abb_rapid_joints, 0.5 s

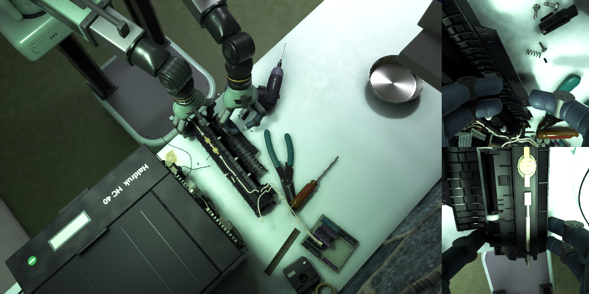R joints -11 79 81 -1 -74 109, 555 -78 841, 9 -1 -100, -13 -99 -1, 62, tips 0 -40 146, 12 39 147, -12 39 147. L joints -10 78 131 20 -56 -115, 664 -9 849, 34 -34 -88, 49 86 -15, 24, tips 0 21 129, 12 -20 130, -12 -20 130. Torso joints 666. Camera 942 -238 1765, -29 16 -94, 69 72 -9
T_ROB_R: MoveAbsJ [-11.0,79.4,81.0,-1.4,-74.4,108.5], vmax, fine, tool0;
T_ROB_R: g_MoveTo 62.0;
T_ROB_R: Set_thumb [0.0,-40.0,145.9];
T_ROB_R: Set_index [11.5,39.1,147.0];
T_ROB_R: Set_middle [-11.5,39.1,147.0];
T_ROB_L: MoveAbsJ [-10.2,78.2,130.6,19.6,-55.5,-115.0], vmax, fine, tool0;
T_ROB_L: g_MoveTo 24.0;
T_ROB_L: Set_thumb [0.0,21.4,128.9];
T_ROB_L: Set_index [11.5,-19.7,130.3];
T_ROB_L: Set_middle [-11.5,-19.7,130.3];
Set_torso [666.4];

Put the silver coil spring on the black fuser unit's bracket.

T_ROB_R: g_MoveTo 41.8;
T_ROB_R: Set_thumb [0.0,-0.6,131.8];
T_ROB_R: Set_index [11.5,9.6,139.5];
T_ROB_R: Set_middle [-11.5,9.5,139.5];
T_ROB_L: g_MoveTo 23.7;
T_ROB_L: Set_index [11.5,-19.8,130.2];
T_ROB_L: Set_middle [-11.5,-19.8,130.2];
